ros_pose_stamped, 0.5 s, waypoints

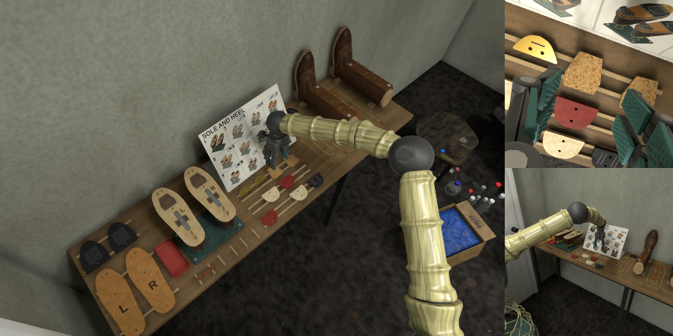R 896 -332 107, -4 0 -100, 17 -98 -1, 65. Base. Camera 267 175 1299, 46 -28 -84, -55 -83 -3
pose: {position: {x: 0.8961, y: -0.3323, z: 0.1066}, orientation: {x: -0.996, y: -0.087, z: 0.019, w: 0.001}}
gripper: {position: 0.0650}
base: {forward: 0.0000, left: 0.0000, turn_left: 0.000}

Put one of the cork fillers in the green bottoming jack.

pose: {position: {x: 0.9003, y: -0.4200, z: 0.0572}, orientation: {x: -0.995, y: -0.096, z: -0.001, w: 0.001}}
